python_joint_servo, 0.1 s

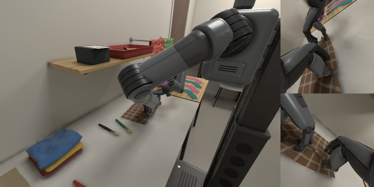R joints 56 52 -119 109 -21 -62 130, 442 -113 818, 21 2 -98, 97 10 21, 38, tips 17 19 124, 26 74 125, 6 74 125, -15 75 121. L joints 48 47 -99 103 25 -20 31, 413 10 798, 1 -1 -100, -33 94 -1, 34, tips 17 -22 124, 26 -72 125, 6 -72 124, -15 -73 121. Torso joints 770. Base. Camera 85 688 1317, 46 -77 -43, -85 -52 2
right.servo_j([0.970, 0.907, -2.082, 1.897, -0.361, -1.083, 2.265])
right.gripper.move(0.038)
right.move_thumb(0.017, 0.019, 0.124)
right.move_index(0.026, 0.074, 0.125)
right.move_middle(0.006, 0.074, 0.125)
right.move_ring(-0.015, 0.075, 0.121)
left.servo_j([0.842, 0.816, -1.735, 1.799, 0.435, -0.346, 0.548])
left.gripper.move(0.034)
left.move_thumb(0.017, -0.022, 0.124)
left.move_index(0.026, -0.072, 0.125)
left.move_middle(0.006, -0.072, 0.124)
left.move_ring(-0.015, -0.073, 0.121)
torso.move(0.770)
base.move(0.000, 0.000, 0.000)

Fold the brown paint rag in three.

right.servo_j([1.014, 0.922, -2.093, 1.885, -0.295, -0.999, 2.244])
right.gripper.move(0.039)
left.servo_j([0.840, 0.814, -1.738, 1.788, 0.440, -0.330, 0.544])
left.move_thumb(0.016, -0.022, 0.124)
left.move_index(0.026, -0.072, 0.124)
